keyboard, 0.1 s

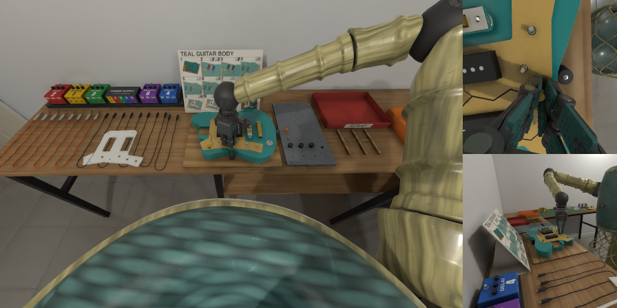R -13 554 450, 0 100 0, -42 0 -91, 7. Base. Head 7 55. Camera 635, 0 82 57, 100 0 0

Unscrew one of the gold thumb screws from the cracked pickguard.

> e5 z10
